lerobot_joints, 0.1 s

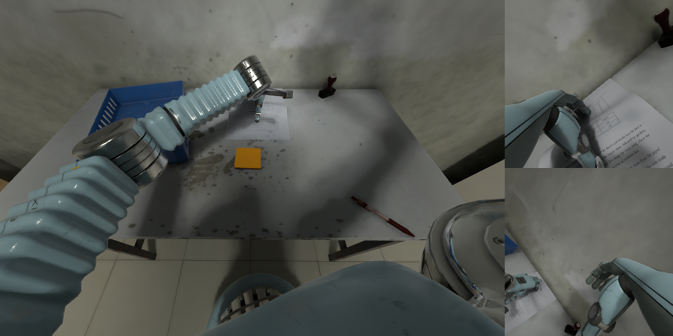R joints 81 103 -7 98 -86 99 -155, 494 -368 410, 0 0 -100, 100 0 0, 108, tips 16 23 126, 25 155 127, 7 155 127, -11 156 122, -28 156 103. L joints 92 9 -60 63 31 -65 56, 692 -218 15, 0 0 -100, -94 34 0, 108, tips 16 -21 125, 25 -158 125, 6 -160 124, -11 -158 121, -27 -155 104. Torso joints 203. Camera 189 -24 394, 54 -19 -82, -33 -94 0
{"right_j1.pos": 81.2, "right_j2.pos": 102.5, "right_j3.pos": -6.6, "right_j4.pos": 97.6, "right_j5.pos": -85.7, "right_j6.pos": 99.0, "right_j7.pos": -155.1, "right_grip.pos": 100, "right_thumb_x.pos": 16.1, "right_thumb_y.pos": 22.8, "right_thumb_z.pos": 126.3, "right_index_x.pos": 24.9, "right_index_y.pos": 155.2, "right_index_z.pos": 127.3, "right_middle_x.pos": 6.5, "right_middle_y.pos": 155.1, "right_middle_z.pos": 127.3, "right_ring_x.pos": -11.4, "right_ring_y.pos": 155.8, "right_ring_z.pos": 122.5, "right_little_x.pos": -28.0, "right_little_y.pos": 155.9, "right_little_z.pos": 103.0, "left_j1.pos": 92.1, "left_j2.pos": 8.7, "left_j3.pos": -60.3, "left_j4.pos": 63.1, "left_j5.pos": 30.5, "left_j6.pos": -65.2, "left_j7.pos": 56.1, "left_grip.pos": 100, "left_thumb_x.pos": 16.4, "left_thumb_y.pos": -21.2, "left_thumb_z.pos": 125.1, "left_index_x.pos": 24.9, "left_index_y.pos": -157.8, "left_index_z.pos": 125.4, "left_middle_x.pos": 6.4, "left_middle_y.pos": -160.2, "left_middle_z.pos": 123.5, "left_ring_x.pos": -11.2, "left_ring_y.pos": -157.9, "left_ring_z.pos": 121.3, "left_little_x.pos": -27.5, "left_little_y.pos": -155.0, "left_little_z.pos": 103.7, "t1.pos": 202.8}

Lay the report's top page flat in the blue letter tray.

{"right_j1.pos": 81.2, "right_j2.pos": 102.5, "right_j3.pos": -6.6, "right_j4.pos": 97.5, "right_j5.pos": -85.7, "right_j6.pos": 99.0, "right_j7.pos": -155.1, "right_grip.pos": 100, "right_thumb_x.pos": 16.1, "right_thumb_y.pos": 22.8, "right_thumb_z.pos": 126.3, "right_index_x.pos": 24.9, "right_index_y.pos": 155.3, "right_index_z.pos": 127.3, "right_middle_x.pos": 6.6, "right_middle_y.pos": 155.1, "right_middle_z.pos": 127.3, "right_ring_x.pos": -11.4, "right_ring_y.pos": 155.8, "right_ring_z.pos": 122.5, "right_little_x.pos": -28.0, "right_little_y.pos": 155.9, "right_little_z.pos": 103.0, "left_j1.pos": 92.0, "left_j2.pos": 8.6, "left_j3.pos": -60.4, "left_j4.pos": 63.0, "left_j5.pos": 30.4, "left_j6.pos": -65.0, "left_j7.pos": 56.2, "left_grip.pos": 100, "left_thumb_x.pos": 16.4, "left_thumb_y.pos": -21.3, "left_thumb_z.pos": 125.9, "left_index_x.pos": 24.9, "left_index_y.pos": -157.8, "left_index_z.pos": 126.4, "left_middle_x.pos": 6.4, "left_middle_y.pos": -158.5, "left_middle_z.pos": 124.0, "left_ring_x.pos": -11.2, "left_ring_y.pos": -156.4, "left_ring_z.pos": 122.4, "left_little_x.pos": -27.5, "left_little_y.pos": -156.0, "left_little_z.pos": 103.7, "t1.pos": 202.6}
